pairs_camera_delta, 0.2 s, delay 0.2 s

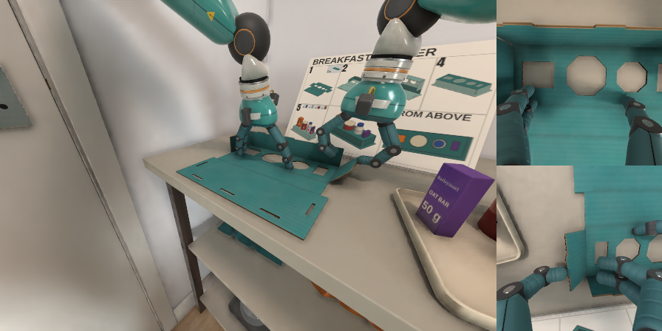R 203 -9 341, -8 87 49, -78 -36 51, 38, tips 0 -24 127, 12 30 130, -12 30 130. L 37 -26 420, 15 78 61, 77 29 -57, 126, tips 0 74 146, 12 -74 146, -12 -72 147. Base. Head 34 25. Camera 175, 0 -90 -43

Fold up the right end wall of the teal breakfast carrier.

R: position x=+11 y=+27 z=+4 rotation rx=-0.1 ry=-0.1 rz=+0.2 grip=+7 thumb thumb_x=+0 thumb_y=-7 thumb_z=+2 index index_x=+0 index_y=+1 index_z=+0 middle middle_x=+0 middle_y=+0 middle_z=+0 | L: position x=-4 y=+14 z=+8 rotation rx=+0.2 ry=-0.4 rz=+1.3 grip=-12 thumb thumb_x=+0 thumb_y=-11 thumb_z=+4 index index_x=+0 index_y=+0 index_z=+0 middle middle_x=+0 middle_y=+14 middle_z=+4 | base forward=+0 left=+0 turn_left=+0.0
